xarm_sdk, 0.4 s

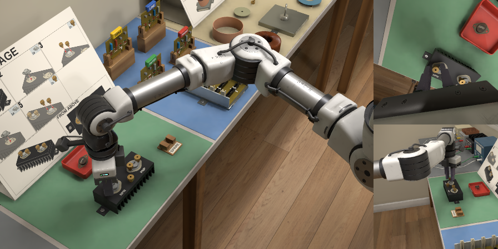R 703 324 64, 0 0 -100, 80 -59 0, 23. Base. Camera 78 721 984, 49 -51 -71, -72 -70 1
arm.set_servo_cartesian([702.9, 324.4, 64.5, 180.0, 0.1, 53.5])
arm.set_gripper_position(176)
base.move(0.0, 0.0, 0.0)

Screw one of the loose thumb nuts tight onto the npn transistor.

arm.set_servo_cartesian([702.9, 324.4, 64.5, 180.0, 0.1, 55.6])
arm.set_gripper_position(0)
